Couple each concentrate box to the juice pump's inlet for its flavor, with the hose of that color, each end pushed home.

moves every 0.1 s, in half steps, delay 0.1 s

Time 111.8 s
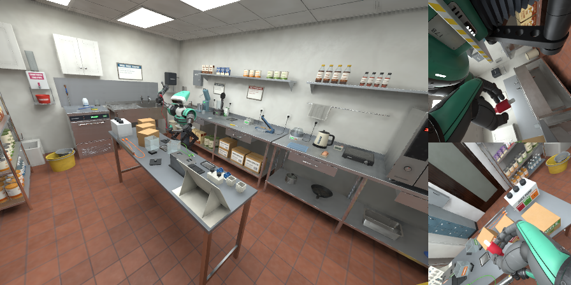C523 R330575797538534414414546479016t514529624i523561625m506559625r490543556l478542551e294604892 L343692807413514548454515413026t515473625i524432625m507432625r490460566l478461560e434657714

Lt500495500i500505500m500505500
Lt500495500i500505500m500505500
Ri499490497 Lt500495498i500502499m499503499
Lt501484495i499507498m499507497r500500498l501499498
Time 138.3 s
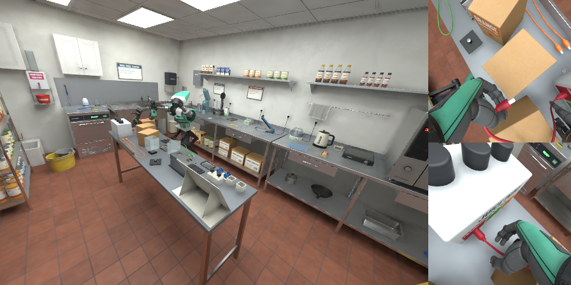C523 R251679766522594474415531543031t515524624i524570625m506570625r490540566l479539560e282627852 L300646767443574536447433552016t515468624i523437625m507437625r490457556l478458551e394583743

R502494502500492500500
hold
hold
hold
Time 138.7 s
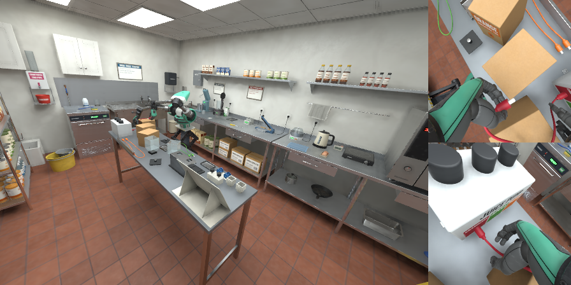C523 R251678767523594476412531536031t515524624i524570625m506570625r490540566l479539560e282627854 L300646767443574536447433552016t515468624i523437625m507437625r490457556l478458551e394583743

R496484496t500494500i500506500m500506500 L513500493498494500500
R493464491498498500500t500489500i500512500m500511500 L526502485498488498500
R489434487498492500500t500487500i500513500m500513500 L539502478498486498500
R489418487500486500500i500509500 L545504475498484498500
